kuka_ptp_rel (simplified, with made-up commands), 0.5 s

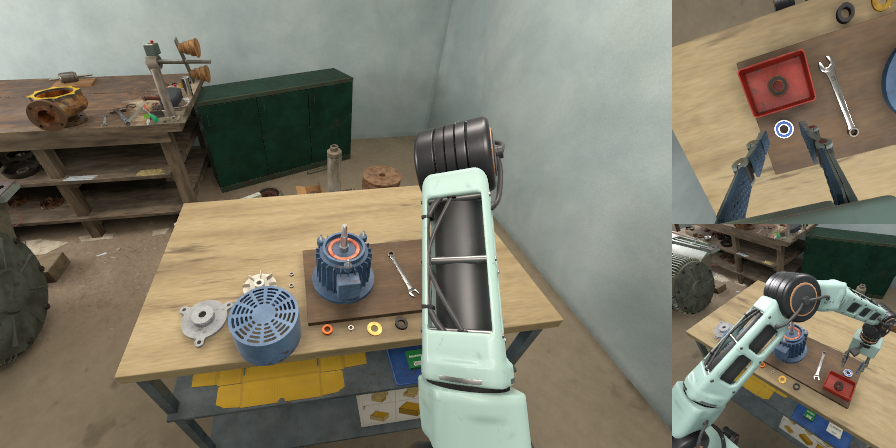R joints 9 56 -27 69 25 61 -38, 592 -255 90, -2 0 -100, 0 100 0, 54. Torso joints 385. Base. Head -7 40. Camera 5 125 710, 76 -9 -65, -11 -99 0

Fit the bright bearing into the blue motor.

PTP_REL {A1 0.48, A2 2.21, A3 0.57, A4 -2.00, A5 0.25, A6 -0.33, A7 0.47}
